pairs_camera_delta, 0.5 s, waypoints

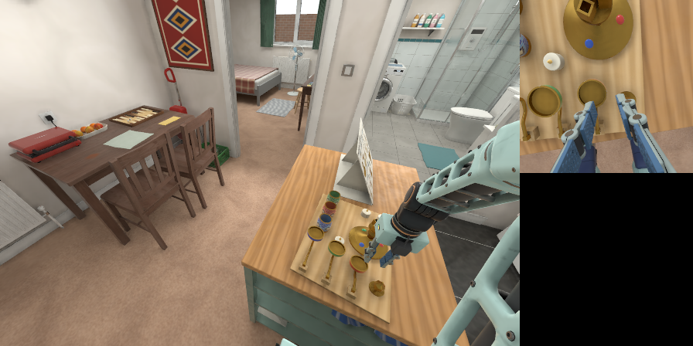R 365 269 589, 2 75 67, 93 22 -28, 34. Base. Camera 1507, 0 -78 -63

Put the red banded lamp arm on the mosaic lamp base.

position x=-49 y=+47 z=+1 rotation rx=-5.1 ry=+6.0 rz=+8.1 grip=-8 | base forward=+0 left=+0 turn_left=+0.0
